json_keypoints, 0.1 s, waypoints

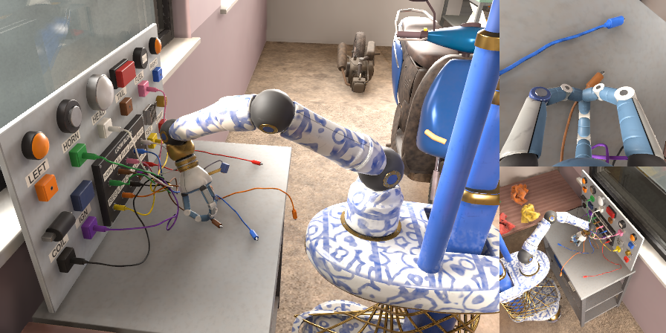R 492 49 13, -42 31 -85, 33 93 18, 0, tips 0 -6 133, 6 3 133, -5 6 134. Base. Camera 264 972 742, 11 -85 -51, -99 -13 1
{"arm": {"points": [542.3, 11.1, 115.3, 488.4, 39.3, 11.4, 495.0, 57.9, 14.9], "thumb": [0.0, -6.4, 133.3], "index": [5.6, 2.8, 132.6], "middle": [-5.4, 6.3, 133.6]}, "base": [0.0, 0.0, 0.000]}

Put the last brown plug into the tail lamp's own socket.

{"arm": {"points": [541.8, 10.7, 111.9, 487.3, 36.7, 7.4, 495.4, 59.7, 11.9], "thumb": [0.0, -12.5, 131.8], "index": [10.8, 5.9, 131.6], "middle": [-10.4, 6.2, 131.5]}, "base": [0.3, 0.0, -0.001]}
